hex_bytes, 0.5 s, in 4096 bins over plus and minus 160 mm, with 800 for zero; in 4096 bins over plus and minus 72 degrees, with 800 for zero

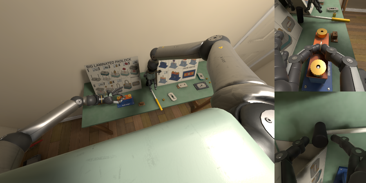R 104 677 524, -3 99 11, 37 12 -92, 44, tips 0 -32 145, 23 102 129, 0 29 147, -23 102 130. L -115 648 342, 89 34 30, 30 4 -95, 0, tips 0 9 144, 23 -78 145, 0 -5 146, -23 -77 145. Base. Head -16 58. Camera 1601, 0 85 52, 100 0 0

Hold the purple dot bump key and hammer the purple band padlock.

7FC80582B800800800A7E800800800800800800800800800800800800800800800800800800FFF80084682480080C7FF8007A883E8008067FE800800800800800
